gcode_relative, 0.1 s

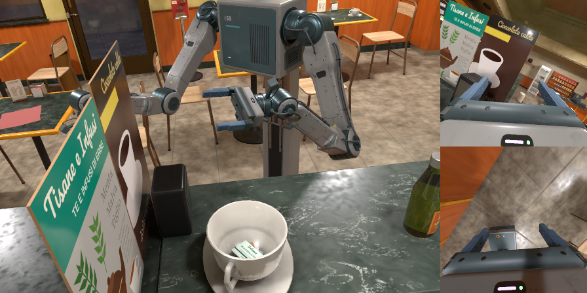R 724 -239 1085, 0 0 -100, 0 -100 0, 110. L 610 245 1344, 88 -45 17, -48 -80 36, 110. Camera 1196 816 1753, -61 -58 -54, -65 75 -8

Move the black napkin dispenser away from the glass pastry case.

T1 G91 G1 X0.1 Y-0.5 Z-0.1
T2 G91 G1 X12.4 Y2.6 Z0.1 A0.5 B-0.2 C6.6 S110.0
